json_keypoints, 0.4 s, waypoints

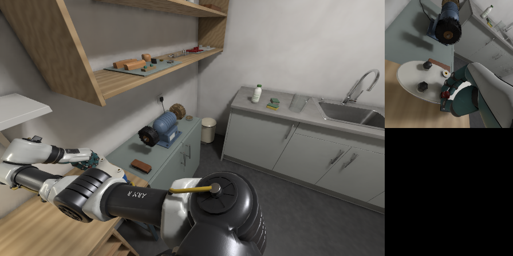R 612 -263 1024, 0 -1 -100, -35 -94 1, 11, tips 15 33 124, 24 57 125, 6 59 126, -10 43 56, -22 41 51. Base. Camera 31 -83 1535, 31 -74 -60, -92 -39 1
{"arm": {"points": [612.2, -261.8, 1143.9, 617.0, -249.0, 1023.7, 606.3, -277.8, 1024.2], "thumb": [14.6, 32.6, 124.5], "index": [24.3, 57.3, 125.1], "middle": [6.3, 59.1, 125.7], "ring": [-10.1, 42.7, 55.6], "little": [-21.9, 41.5, 50.9]}, "base": [0.0, 0.0, 0.000]}

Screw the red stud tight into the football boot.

{"arm": {"points": [611.6, -262.7, 1144.5, 614.2, -254.5, 1024.4, 607.8, -273.5, 1024.7], "thumb": [15.2, 33.5, 124.0], "index": [24.3, 57.5, 125.1], "middle": [6.3, 58.6, 125.2], "ring": [-10.6, 42.3, 56.1], "little": [-21.1, 40.3, 51.9]}, "base": [-0.1, -0.1, -0.001]}
